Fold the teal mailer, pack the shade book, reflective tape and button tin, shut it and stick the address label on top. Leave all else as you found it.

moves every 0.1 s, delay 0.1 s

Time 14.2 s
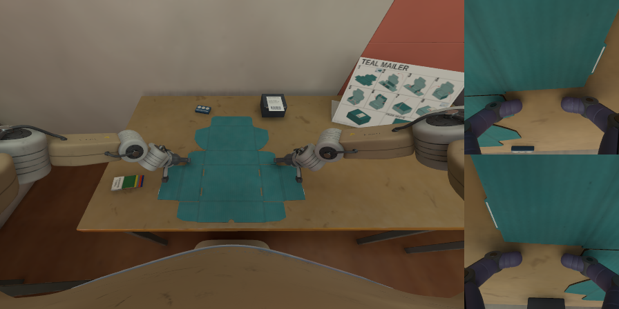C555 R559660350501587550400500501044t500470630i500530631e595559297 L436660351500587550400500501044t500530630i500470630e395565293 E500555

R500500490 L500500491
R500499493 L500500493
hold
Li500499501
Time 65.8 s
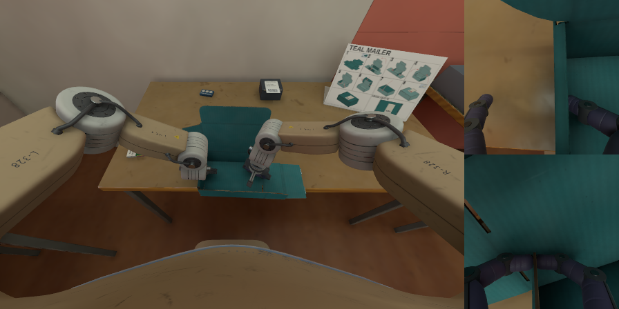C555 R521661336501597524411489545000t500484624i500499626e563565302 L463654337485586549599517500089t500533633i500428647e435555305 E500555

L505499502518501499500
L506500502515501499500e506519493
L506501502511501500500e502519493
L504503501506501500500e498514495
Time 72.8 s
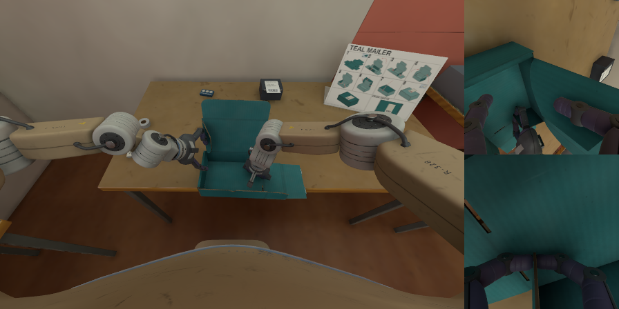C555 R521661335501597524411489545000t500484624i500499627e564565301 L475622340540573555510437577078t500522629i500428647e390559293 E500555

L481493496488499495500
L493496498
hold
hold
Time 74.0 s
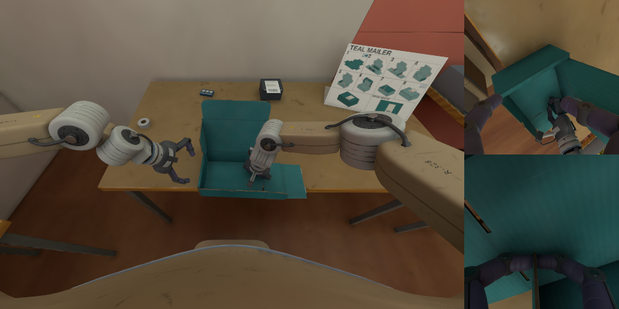C555 R522660336501597524411489545000t500484624i500499627e564565302 L463622323542584533531452582071t500530630i500443647e382553289 E500555

L511506486504519515500t500503505i500511500
L516505496505519515500t500508510i500512494
L520504503505518515500t500509509i500512490
L521504506505518515500i500513485
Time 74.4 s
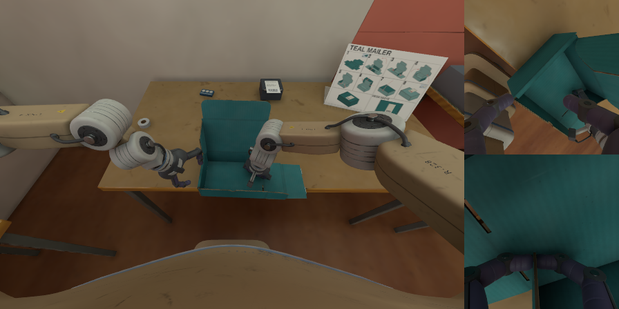C555 R521660335501597524411489545000t500484624i500499627e564565301 L467625319533590529561457566061t500536638i500459644e391551296 E500555

L522504508506519515500t500499500i500507496
L522504508506519515500t500486493i500513499
L522504508506519515500t500496493i500502496
L522504508506519514500t500500495i500500495e546489509
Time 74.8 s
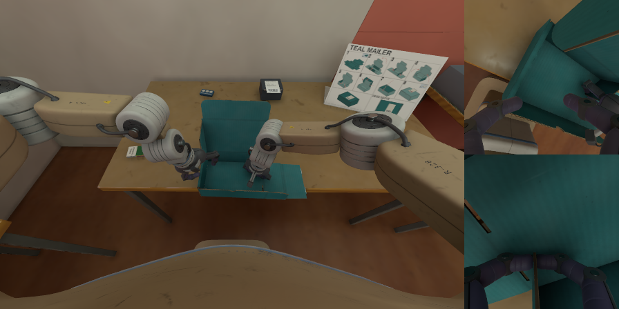C555 R521660335501597524411489545000t500484624i500499627e564565301 L476627322521593529584468543043t500531636i500472636e408548304 E500555

L522505507506519514500t500503497e546484507
L522504508506519514500t500499497i500498499e547484504
L522504508506518514500t500497497i500500499
L522505508506518514500t500496501i500508497
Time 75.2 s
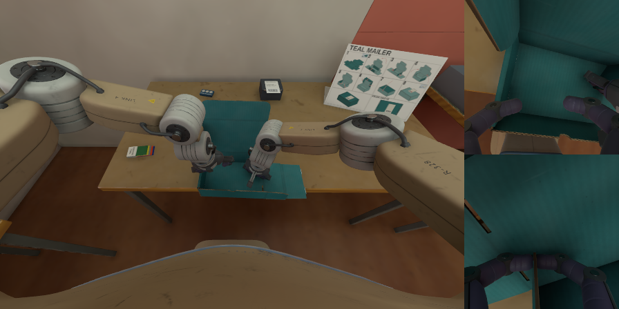C555 R521661335501597525411489545000t500484624i500499627e564565301 L484630326510594532597484516047t500533631i500470631e427543307 E500555

L518512507505516512500t500490499i500518493
L514520506505512509500t500501500i500501500
L508525504503506505500t500502498i500493502
L503528503t500504499
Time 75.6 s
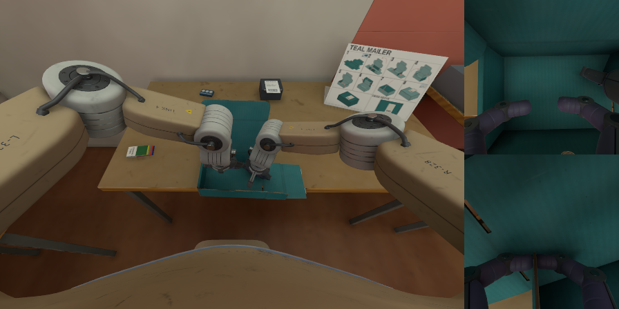C555 R521661335501597524411489545000t500484624i500499627e564565301 L491636329502593537600499495033t500528631i500479628e442544305 E500555

L500529503e501524496
L500530502
L500528502
L499525501
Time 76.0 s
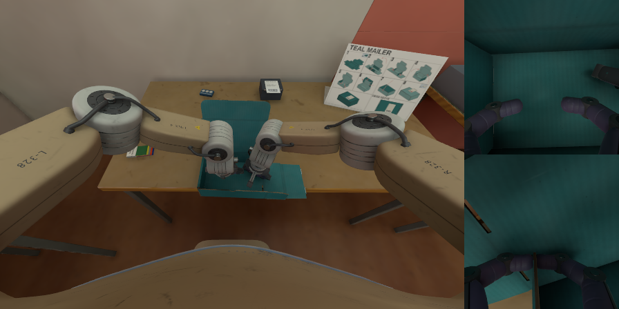C555 R521661335501597524411489545000t500484624i500499627e564565301 L491647331501593537600500495044t500530630i500471630e445553303 E500555

L497519501
L496514500
L496511500
L497510499
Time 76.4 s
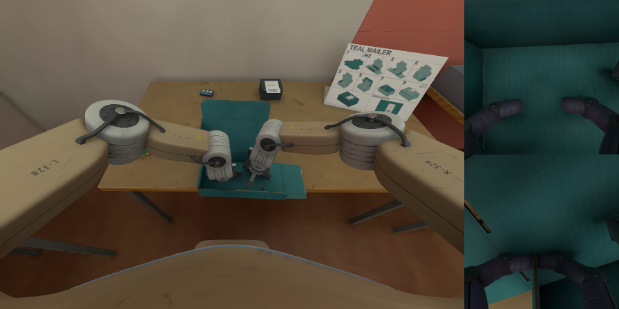C555 R521661335501597524411489545000t500484624i500499627e564565301 L490657331502593537600500495044t500530630i500470630e445559302 E500555

L499509499
L500508500
L500510499
L499512499t500501502i500500502
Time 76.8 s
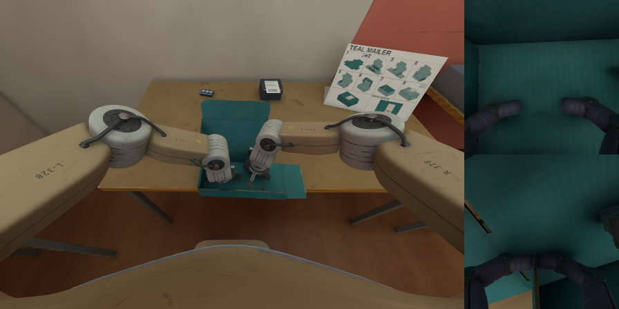C555 R521661336501597525411489545000t500484624i500499627e564565302 L489660332502593538600500495044t500530629i500470629e445561301 E500555

R503511496 L499512499
Lt500501504i500501505
Lt500501505
Li500501506
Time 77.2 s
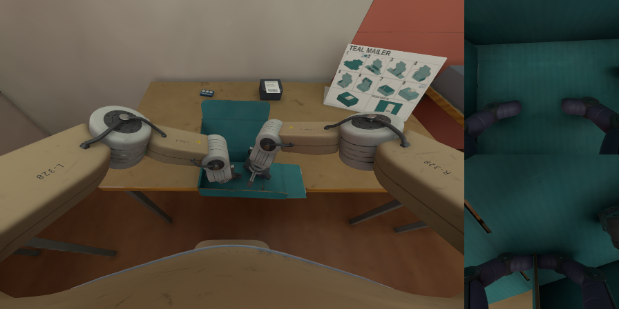C555 R521661336501597525411489545000t500484624i500500627e564565302 L489660332502592538600500495045t500530627i500469627e445562302 E500555

R503509496t500502502i500492497 Lt500499503i500502504
R502502497t500501500i500497499 L498511498t500497502i500505502
R501493499501500500500t500499500i500501500 L497511497t500494500i500509500
R500482500t500496500i500503500
R500471500t500495501i500505500
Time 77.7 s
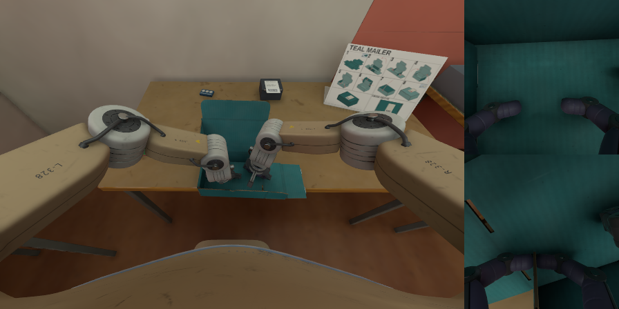C555 R521660335501597524411490545000t500483625i500500627e564564302 L489660332503593538600499495042t500529627i500471627e445561301 E500555

R499467498t500492503i500516502 Lt500497502i500503502
R498467499t500492504e505479506 L494509496t500499503i500500503
R499468499t500493504i500512502 Lt500500504i500498504
R499469499t500496503 Lt500501504i500496504
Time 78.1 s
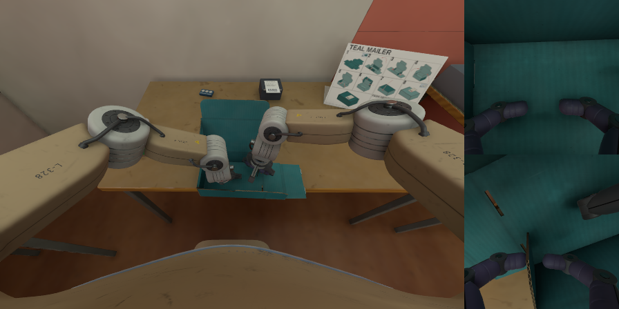C555 R521648335500597526411488545020t500475628i500512629e567557304 L489660332503592538600498495034t500528626i500477626e444562301 E500555

R499469499t500498502i500503501e503478504 Li500495504
R500471499t500503500e501474504
R500481499t500508499e499481503 Lt500501503i500494504
Rt500510499
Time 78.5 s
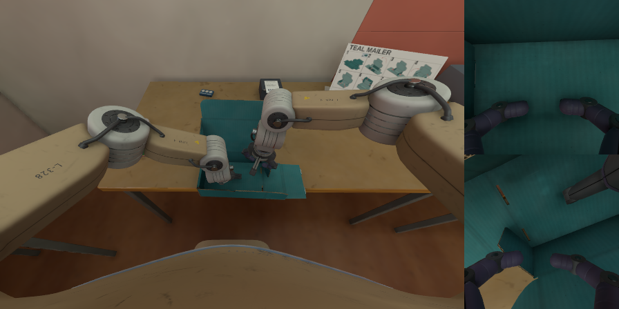C555 R521636335500597526411488545030t500471631i500517630e568549305 L489661331503592538600498495034t500528626i500478626e444562301 E500555

Li500493504
Lt500502504
hold
hold
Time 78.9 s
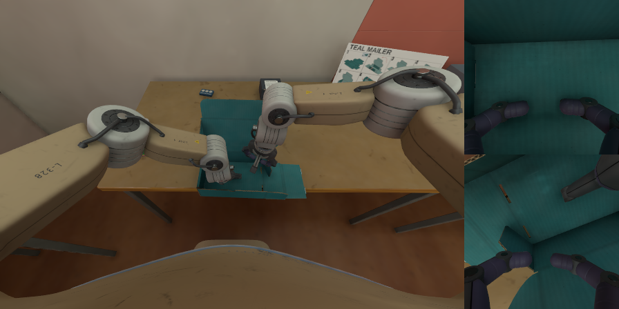C555 R521634335500597525411489545020t500481630i500518630e568546306 L489660331503592538600499495034t500528626i500478626e444561301 E500555

R498499499
R497499499
hold
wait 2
R508498493499486500500t500487501i500514500
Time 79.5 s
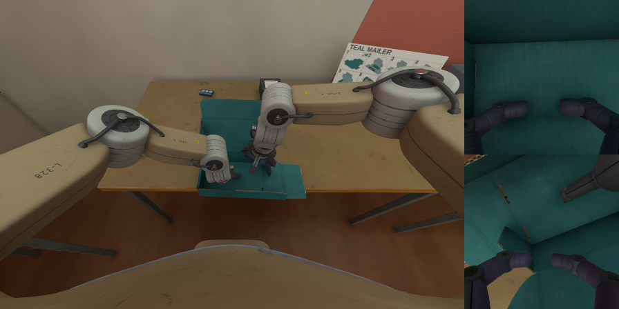C555 R521634335501597525411489545020t500481630i500518630e567546306 L489660331503592538600499495034t500528626i500478626e444561301 E500555

R517498486499473499500t500483507i500525515
R522497483499466499500t500470515i500531515
R521498483498466499500t500472513i500529512
R521498483498466498500t500479507
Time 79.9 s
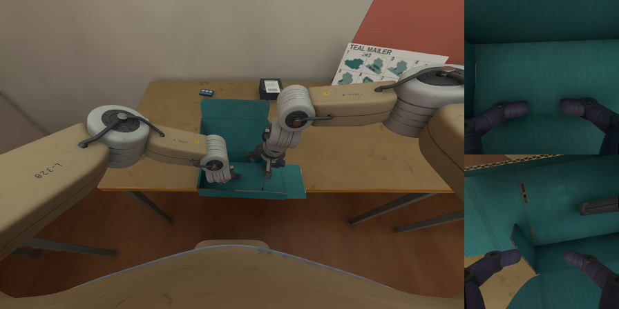C555 R526633331494597524402490517061t500463638i500540643e578545305 L489660331503592538600499495034t500528626i500478626e444561301 E500555

R520498484498467498500t500491502
R520497484498466499500e530491491
R520498483498466499500t500499500
R519498484499466499500
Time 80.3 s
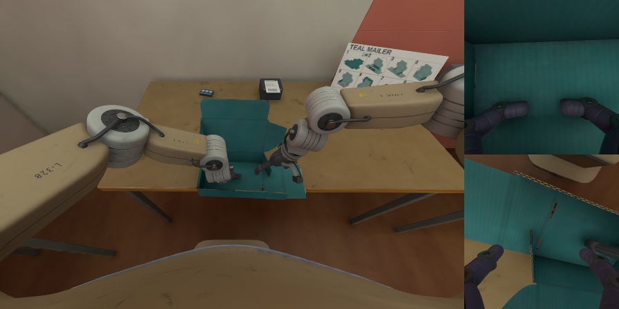C555 R535633324486598516405492468099t500442646i500557646e591542302 L489660331503592538600498495034t500528626i500478626e444561301 E500555

R519498484499466498500
R520498484498466498500
R519500484498467498500
R514511487499472499500
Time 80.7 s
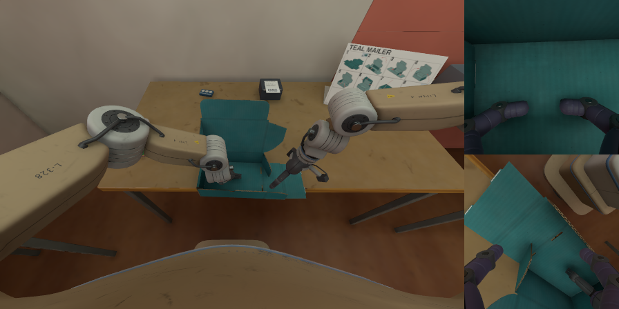C555 R543633317482598507431493428099t500442646i500558646e601540298 L489660332503592538600498495034t500528626i500478626e443562301 E500555

R507523492500478499500
R501529498501482499500
R495526505502485499500e487512506
R489515514503485500500
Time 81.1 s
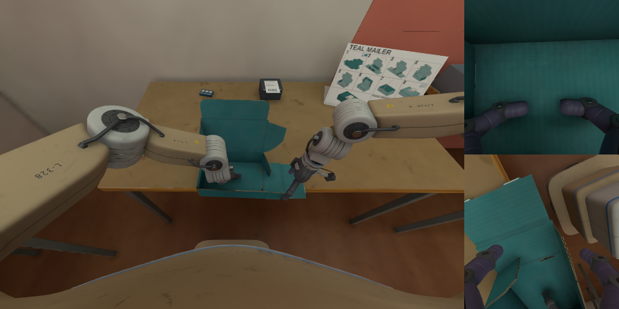C555 R547639314482598500457493410099t500442646i500558646e602544297 L489660332503592538600498495034t500528626i500478626e443562301 E500555

R486504523504483500500
R484498526504483500500
R482497526504483500500
R477498520504487503500
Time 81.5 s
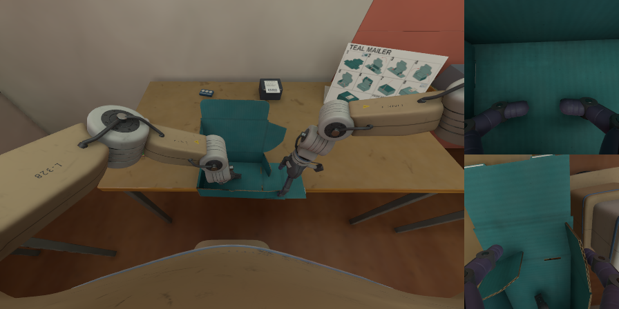C555 R542645322482598500482497402101t500442646i500559646e594545301 L489660332503592538600498495034t500528626i500478626e443561301 E500555

R472500512503493506500i500498501
R468500505501497509500
R467500502501500510500i500497501
R466500500501501510500
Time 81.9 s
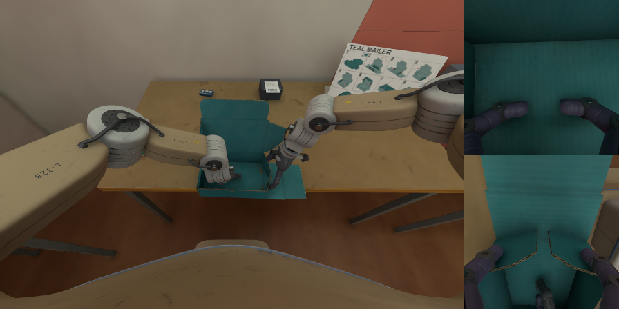C555 R532645328475597500495499400100t500442646i500558647e587547303 L489660331503592538600499495034t500528626i500478626e443561301 E500555

R467499500501501509500
R469499500501500506500i500501500
R473499500501500504500t500498500
R484499499500500502500
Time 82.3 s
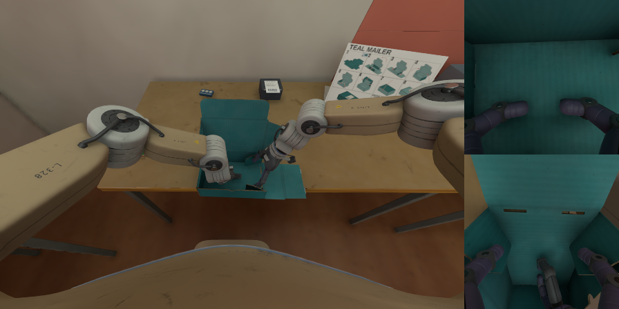C555 R519645329464593501495500400096t500443646i500556647e583551303 L489660331503592538600498495034t500528626i500478626e443561301 E500555

R493499499i500502499
Ri500503499
hold
Rt500499499
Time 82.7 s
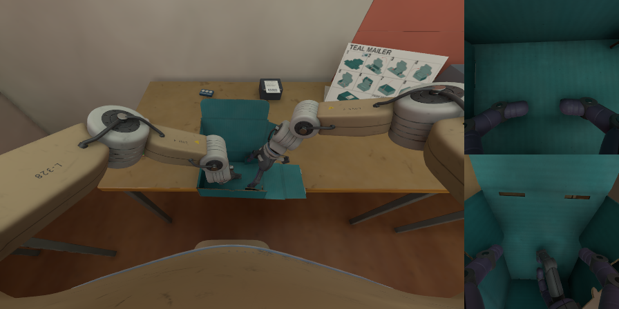C555 R515645329462593501495500400099t500441646i500557647e581552303 L489660331503592538600499495034t500528626i500478626e444561301 E500555

R507498499500500499500t500497499i500505499
R520498498500500496500t500496499
R531498498500500494500i500505500e514489498
R535498498500500494500
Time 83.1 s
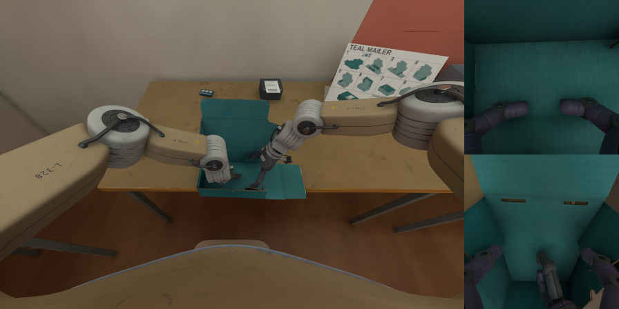C555 R519645329464593501495500400103t500440646i500560646e584551303 L489660331503592538600498495034t500528626i500478626e444561301 E500555

R536497497501501497500
R539496495502501501500
R541496494504501505500t500500501i500498500
R538496493505500508500t500501501
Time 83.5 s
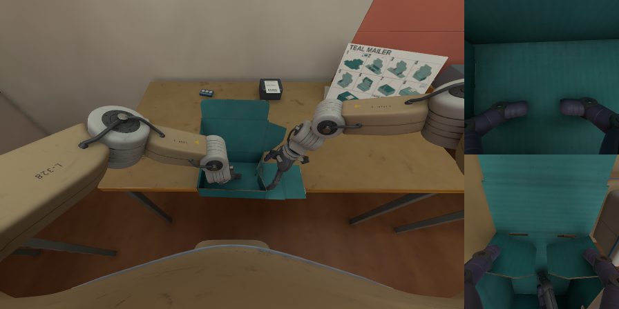C555 R534645328468595503494502400108t500438645i500563647e595547300 L489660331503592538600498495034t500528626i500478626e444562301 E500555

R527497495504500507500t500502501
R513498497502500504500i500499500
Rt500501500i500499500
hold
